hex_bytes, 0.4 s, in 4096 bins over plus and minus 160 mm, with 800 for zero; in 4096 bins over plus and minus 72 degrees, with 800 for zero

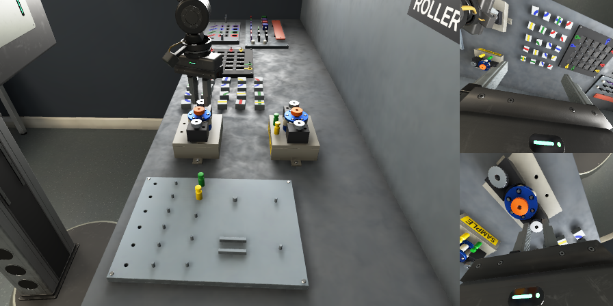R -80 360 686, 0 100 0, -91 0 41, 24. L -13 116 875, 0 100 0, -3 0 100, 110. Base. Camera 449, -1 62 79, 100 2 0

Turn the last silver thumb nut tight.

80D8037F67FF801BA1FEF800800800800800800000800800800
